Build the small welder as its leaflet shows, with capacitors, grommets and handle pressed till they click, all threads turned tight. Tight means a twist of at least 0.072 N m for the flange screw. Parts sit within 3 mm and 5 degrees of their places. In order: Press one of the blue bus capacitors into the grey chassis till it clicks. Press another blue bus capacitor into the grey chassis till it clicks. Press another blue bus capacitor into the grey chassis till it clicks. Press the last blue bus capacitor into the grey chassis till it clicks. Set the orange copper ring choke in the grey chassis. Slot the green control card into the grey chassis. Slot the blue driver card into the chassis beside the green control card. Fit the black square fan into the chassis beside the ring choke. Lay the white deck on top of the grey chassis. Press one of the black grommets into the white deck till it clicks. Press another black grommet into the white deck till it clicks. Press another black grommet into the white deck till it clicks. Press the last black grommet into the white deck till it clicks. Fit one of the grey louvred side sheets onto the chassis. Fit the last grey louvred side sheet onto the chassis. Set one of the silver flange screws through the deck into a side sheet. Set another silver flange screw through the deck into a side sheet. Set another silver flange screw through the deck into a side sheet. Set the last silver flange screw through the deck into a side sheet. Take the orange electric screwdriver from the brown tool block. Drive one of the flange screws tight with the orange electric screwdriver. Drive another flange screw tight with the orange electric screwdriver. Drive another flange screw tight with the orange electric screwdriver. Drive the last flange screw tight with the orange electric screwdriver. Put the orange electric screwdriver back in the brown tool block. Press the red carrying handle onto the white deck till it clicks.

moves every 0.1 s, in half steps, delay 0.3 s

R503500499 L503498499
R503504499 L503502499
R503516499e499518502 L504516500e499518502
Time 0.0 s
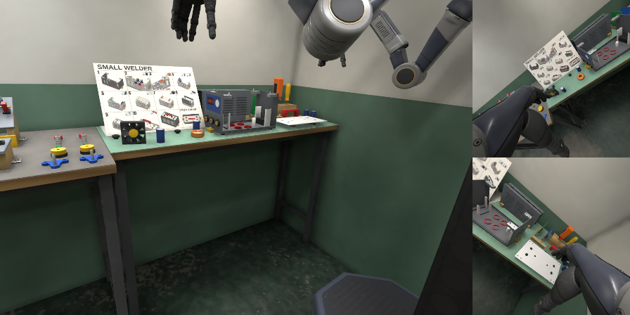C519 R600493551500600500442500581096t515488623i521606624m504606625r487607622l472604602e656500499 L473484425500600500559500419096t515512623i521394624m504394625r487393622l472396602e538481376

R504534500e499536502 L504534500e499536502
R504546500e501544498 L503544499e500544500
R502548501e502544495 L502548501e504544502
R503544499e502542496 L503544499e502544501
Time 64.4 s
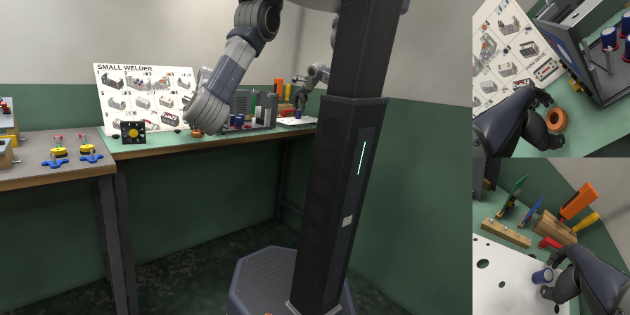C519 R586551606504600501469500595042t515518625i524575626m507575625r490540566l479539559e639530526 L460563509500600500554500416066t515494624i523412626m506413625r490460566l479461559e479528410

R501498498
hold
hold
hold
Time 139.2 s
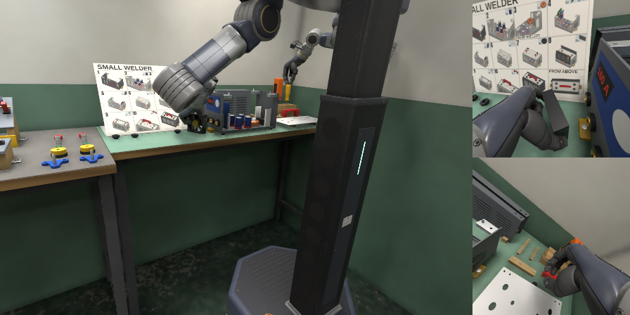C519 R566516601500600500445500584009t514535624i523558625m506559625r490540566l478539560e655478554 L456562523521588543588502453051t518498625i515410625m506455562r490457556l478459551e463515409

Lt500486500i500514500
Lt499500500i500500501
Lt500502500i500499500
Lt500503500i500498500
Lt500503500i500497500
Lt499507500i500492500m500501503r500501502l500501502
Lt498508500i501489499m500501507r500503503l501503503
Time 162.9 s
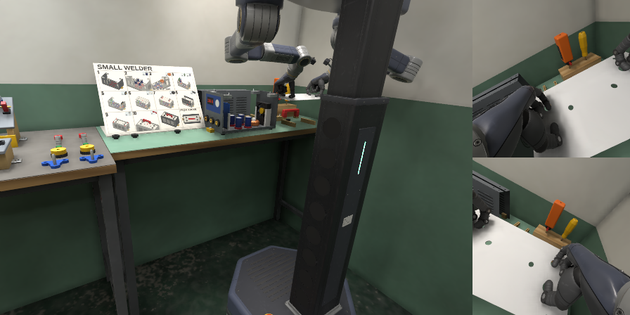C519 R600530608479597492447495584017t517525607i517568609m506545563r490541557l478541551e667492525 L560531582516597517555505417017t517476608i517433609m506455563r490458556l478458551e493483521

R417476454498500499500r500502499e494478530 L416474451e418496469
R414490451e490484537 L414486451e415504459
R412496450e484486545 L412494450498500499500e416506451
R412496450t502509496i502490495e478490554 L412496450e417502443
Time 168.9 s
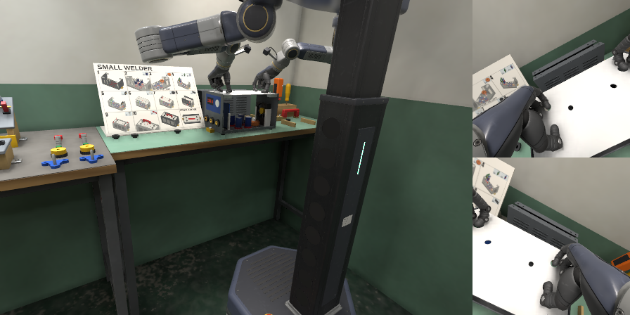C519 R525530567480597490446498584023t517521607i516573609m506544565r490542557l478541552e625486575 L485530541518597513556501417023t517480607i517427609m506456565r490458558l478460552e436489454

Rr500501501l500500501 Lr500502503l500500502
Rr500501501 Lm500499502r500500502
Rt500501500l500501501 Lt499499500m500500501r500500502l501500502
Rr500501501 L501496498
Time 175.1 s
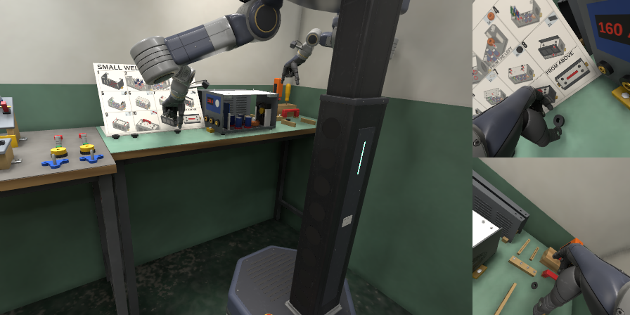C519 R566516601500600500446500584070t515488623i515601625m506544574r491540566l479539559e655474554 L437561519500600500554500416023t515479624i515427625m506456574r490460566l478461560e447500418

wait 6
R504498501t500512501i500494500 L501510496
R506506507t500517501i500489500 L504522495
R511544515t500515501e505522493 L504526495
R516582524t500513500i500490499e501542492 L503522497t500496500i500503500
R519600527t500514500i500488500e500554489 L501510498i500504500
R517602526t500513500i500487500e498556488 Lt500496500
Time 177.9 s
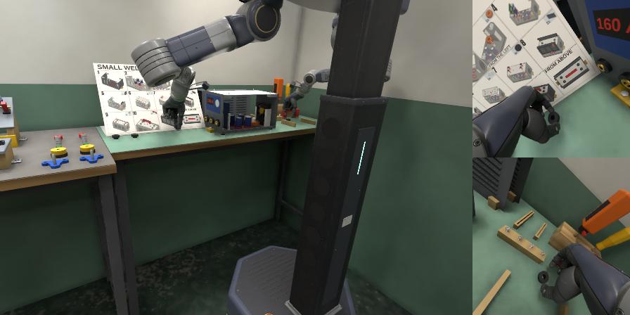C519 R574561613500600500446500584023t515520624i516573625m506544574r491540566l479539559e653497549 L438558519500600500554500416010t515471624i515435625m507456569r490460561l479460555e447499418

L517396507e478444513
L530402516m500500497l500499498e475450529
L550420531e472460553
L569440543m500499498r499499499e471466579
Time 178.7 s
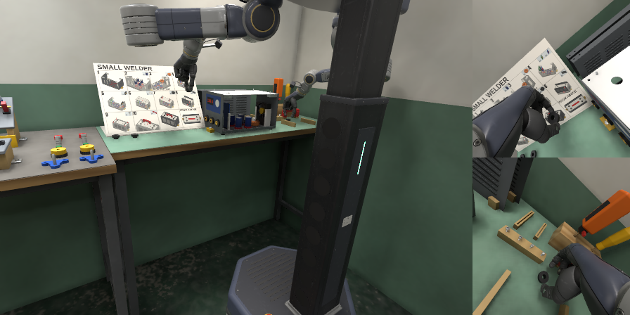C519 R574561613500600500446500584023t515520624i516573625m506544574r491540566l479539559e653497549 L454522529500600500554500416011t515471624i515435625m507455563r490459557l478459551e436479434

L591480554e510484627
L585486551e518484617
L556504531
L525522512
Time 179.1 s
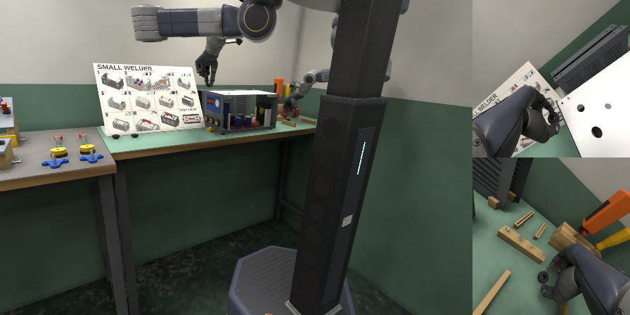C519 R574561613500600500446500584023t515520624i516573625m506544574r491540566l479539559e653497549 L473518541500600500554500416011t515471624i515435625m507455563r490457556l478458550e435475460

L506526500
L499516497
L499510497
L499506497
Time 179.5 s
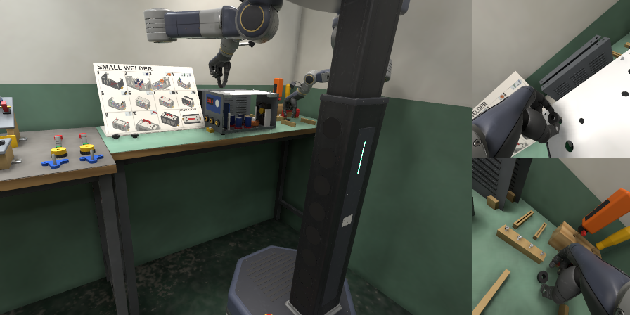C519 R574561614500600500446500584023t515520624i516573625m506544574r491540566l479539559e653497548 L481521546500600500554500416011t515471624i515435625m507455563r490457556l478458550e437476470

hold
hold
hold
hold
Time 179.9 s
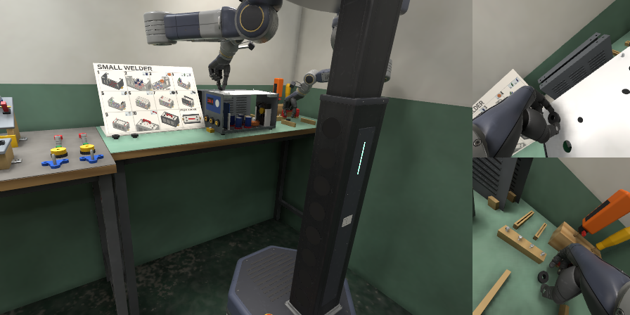C519 R574561613500600500446500584023t515520624i516573625m506544574r491540566l479539559e653497549 L481523546500600500554500416011t515471624i515435625m507455563r490457556l478458550e437477470

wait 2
L501500496
L501502496
L501504498
L501506498
L499508497
L500508496
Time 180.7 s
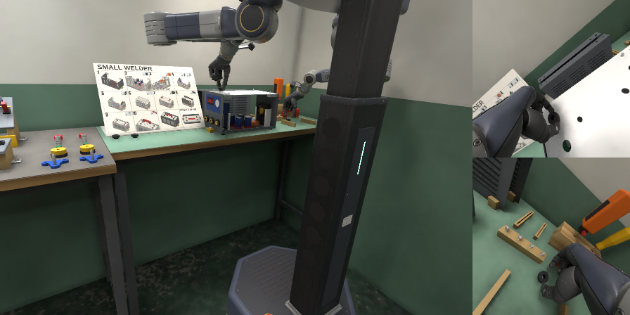C519 R574561613500600500446500584023t515520624i516573625m506544574r491540566l479539559e653497549 L481523546500600500554500416011t515471624i515435625m507455563r490457556l478458550e437477470

L500506496t501490498i502510498
Lt500497499i500503499
L501500498t500501500i500499500
Lt500502500i500498500
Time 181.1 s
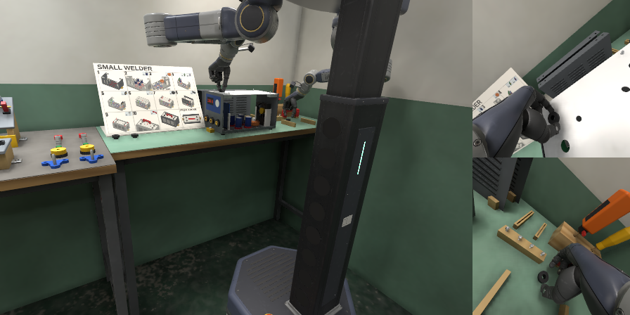C519 R574561613500600500446500584023t515520624i516573625m506544574r491540566l479539559e653497549 L481525546500600500554500416011t515471624i515435625m507455563r490457556l478458550e437478469

Lt500503500i500497500
Lt500503500i500497500
Lt500503500
Lt500503500i500498500
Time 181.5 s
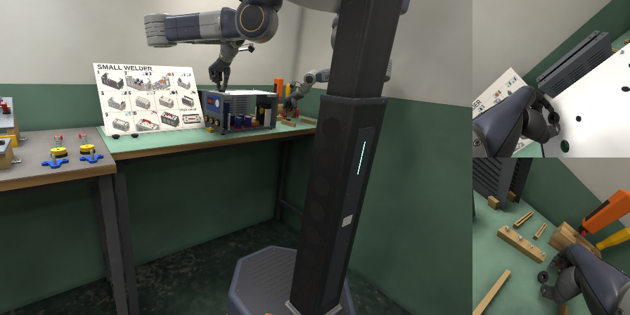C519 R574561613500600500446500584023t515520624i516573625m506544574r491540566l479539559e653497549 L481525546500600500554500416015t515473624i515432625m507455563r490457556l478458550e437478470

hold
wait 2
L499492497t501501500
L499486497
L501484498m500501504r500502503l500501503
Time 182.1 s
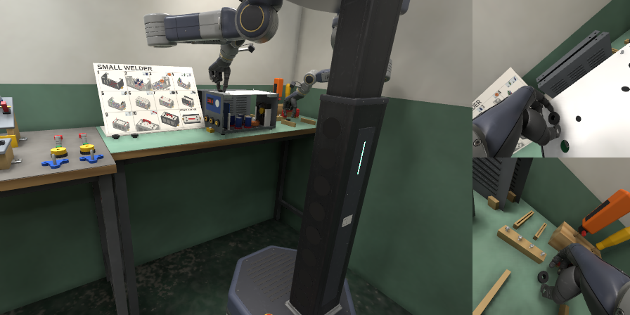C519 R574561613500600500446500584023t515520624i516573625m506544574r491540566l479539559e653497549 L481525546500600500554500416018t514476624i515430625m507455563r490457556l478458550e437478470

L501484498m500501506r500501503
L501488498r500502507l501502506
Lt500497500i500503500m500500508r500502508l501502507
Lt500496500
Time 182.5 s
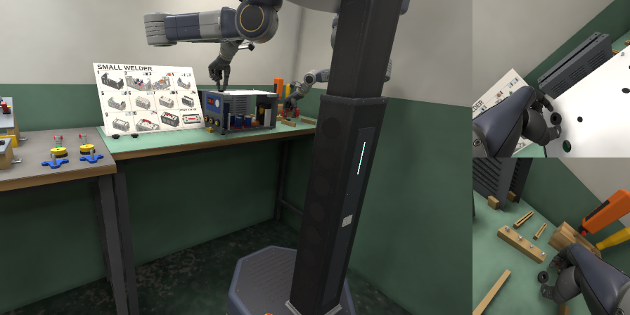C519 R574561613500600500446500584023t515520624i516573625m506544574r491540566l479539559e653497549 L481522546500600500554500416019t515477624i515430625m507456565r490458557l478459552e437477470

L499500497i500504500
Lt500497500i500504500
Lt500497500
Li500504500
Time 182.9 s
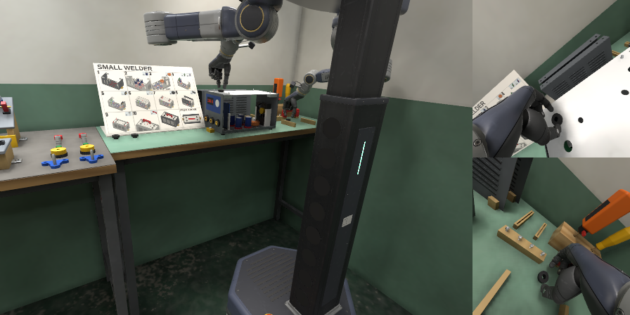C519 R574561613500600500446500584023t515520624i516573625m506544574r491540566l479539559e653497549 L481521546500600500554500416015t515474624i515432625m507457573r490460566l479461559e437477470

L501500498t499497500i500504500
Lt499497500
Lt499497500i500504500
L499500497t500497500i500504500
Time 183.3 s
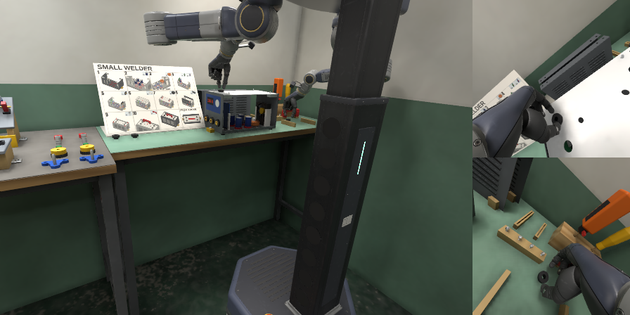C519 R574561613500600500446500584023t515520624i516573625m506544574r491540566l479539559e653497549 L481522546500600500554500416009t515471624i515437625m507456574r490460566l479461559e437477470

Lt500497500i500504500
Lt500497500i500504500
L501502498t500497500i500504500
L501504498t500497500i500504500e501494503
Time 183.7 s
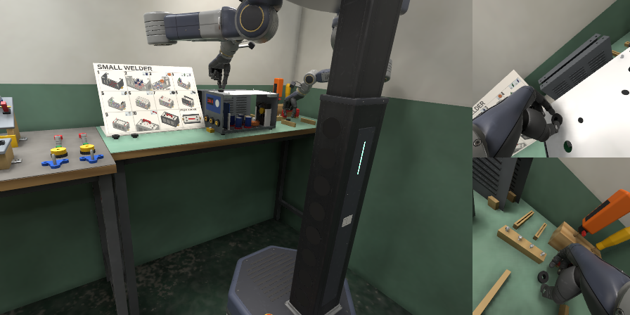C519 R574561613500600500446500584023t515520624i516573625m506544574r491540566l479539559e653497549 L481522546500600500554500416003t515467624i516441625m507456574r490460566l479461559e437477470

L500508496t500496500i500505500
L500508496i501505500
L500512496t500498499i500502499
L498516495t501494498i501506497m500500498r500499498l500500499
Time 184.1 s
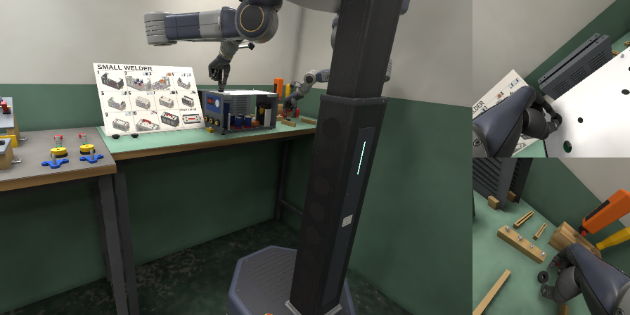C519 R574561613500600500446500584023t515520624i516573625m506544574r491540566l479539559e653497549 L481523546500600500554500416000t515464624i516445626m507456574r490460566l479461559e437476470

L498520495i501505497m500500497r500500497l500500498
L498524495i501503498m500500497l501500497
L495524496t501492498i500501499m500500497r500500497
L496526494t501489498i501505498m500500497l501499498
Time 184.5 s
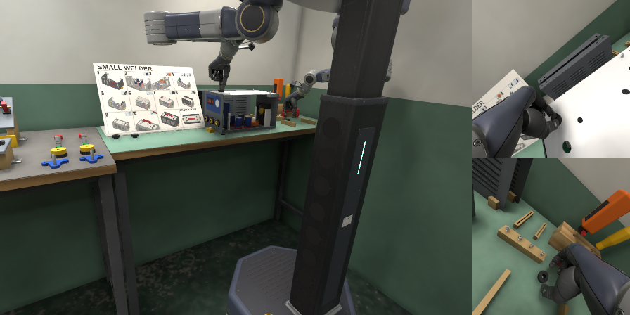C519 R574561613500600500446500584023t515520624i516573625m506544574r491540566l479539559e653497549 L481523546500600501554501416000t515464624i517451625m507456573r490460565l479461559e437477469

hold
hold
Lt502489498r500499499l500500499
hold
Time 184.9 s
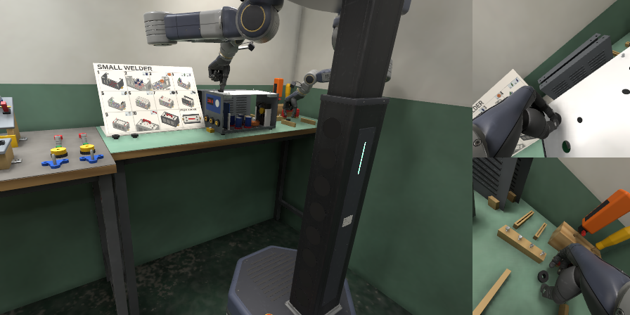C519 R574561613500600500446500584023t515520624i516573625m506544574r491540566l479539559e653497549 L481523546500600502554501416000t514463624i517453624m507456569r490460562l479461556e437477469

L498528495t501490498i500504499
L497532497t501493499i500501500m500500501r500500501l500500501
L495534496t502494499i500499500m500500503r500500502l500500502
L495536496t502497500i500498501m500500504r500501503l500500503
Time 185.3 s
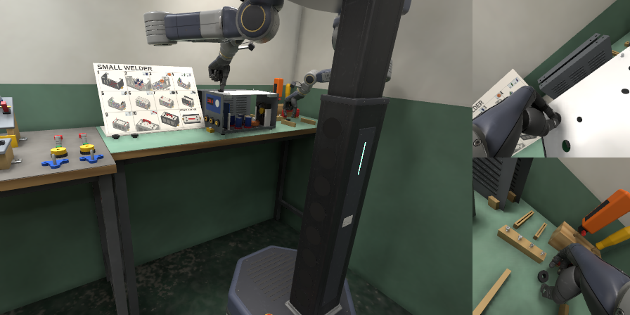C519 R574561613500600500446500584023t515520624i516573625m506544574r491540566l479539559e653497549 L481523546500600501554501416000t514462625i517452624m507456568r490459561l479460555e437477469

Lt503480493i503514494m499500500r499500500l501500500
Lm500500497r500500497l500499498
Lr500500497l501500498
Lm500500497r500500497l500500498
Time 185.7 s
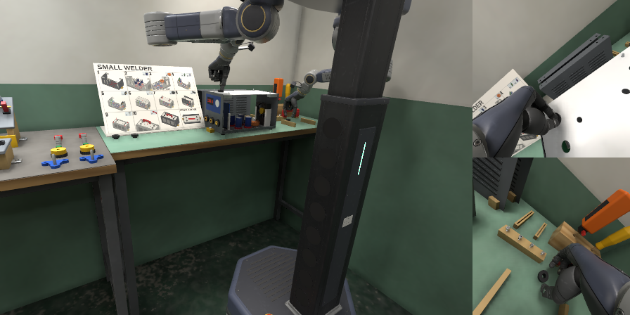C519 R574561613500600500446500584023t515520624i516573625m506544574r491540566l479539559e653497549 L481523546500600502554502416000t514462626i517453624m507456571r490460563l479460557e437478469

R496502500 L498530495m500500498l500500498
R496512499 L498512495t503489496i501504498m500501500r500499500l500499500
R496522499 L498490495t502505499i499487502m500500504r500500503l501501502
R499524497 L487472488497498501500t502517499i498475501m500500506l501502503e497482492
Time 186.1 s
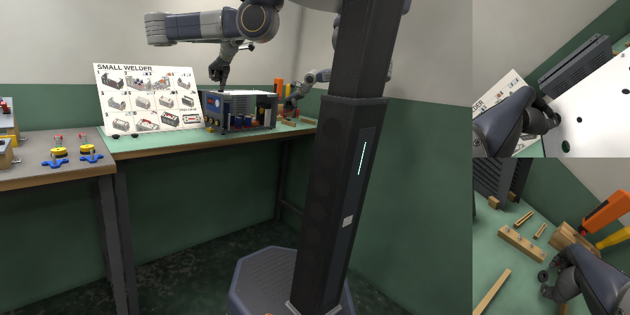C519 R574561613500600500446500584023t515520624i516573625m506544574r491540566l479539559e653498549 L481523546500600502554502416000t513462625i517453624m506456567r490459560l479460555e437478469

R501518496t500504500i500497500 L474462479t501517500i497473502m500500506l501502503e490476470
R502508494t500505500i500496500 L451484461502496501500i498483499m500500504r500500502l500501502e487494436
L429512450502492501500t500506500r500500502l500500502e487512413
Rt500504500i500496500 L418526446500492500500i500499499r500500502e493518400
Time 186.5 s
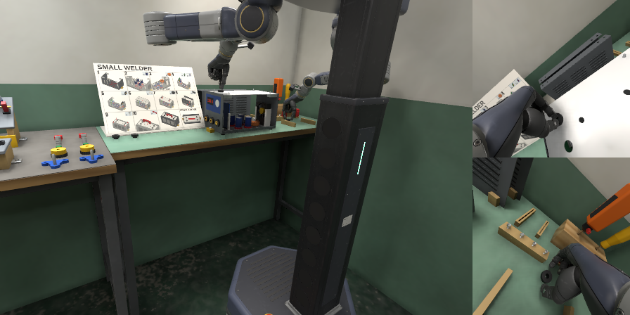C519 R573566614500600500446500584023t515520624i516573625m506544574r491540566l479539559e652500548 L479520545500600500555500416007t515470624i516439627m506457572r490460562l479461556e436475467

Rt500503500i500496500 L416528445500492500500r500500502e500520397
Rt500503500i500496500 L418526446500492500500l500499501e508520400
Rt500504500i500496500 L420526446500492500500e513516402
Rt500501500i500498500 L418526446500492500500e520512411
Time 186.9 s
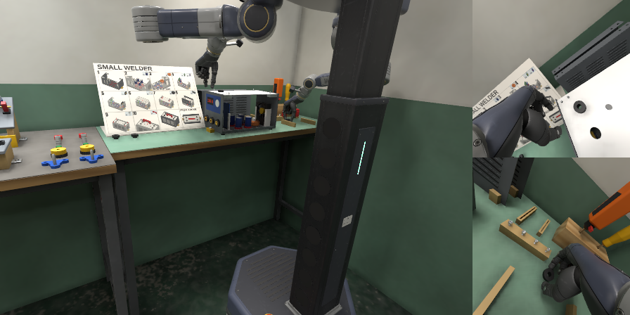C519 R573566613500600500446500584015t515526624i516568625m506544574r491540566l479539559e652500548 L461523533499600500560501420022t515479625i515427626m506457574r490460565l479461559e434478445

Rt500506498i500494498m500500499r499500499l500500499 L418526446500492500500e525512417
Rt501510497i501489497m500500497r500500497l500500497 L420528446500492500500e528516425
Rt501512497i501488497 L419526448500492500500e528512436
Rt501512497i502488497m500500497r500500497 L419526448500492500500e528508442
